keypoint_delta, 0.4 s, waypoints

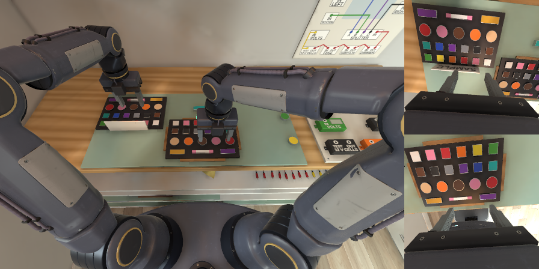R 41 486 310, 0 100 0, 100 0 2, 80. L -254 464 443, 0 100 0, 100 0 2, 60. Base. Head -1 56. Camera 610, 0 83 55, 100 0 0

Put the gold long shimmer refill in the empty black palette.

R587482501501501500501500499 L500500500500500500500500500 B500500500
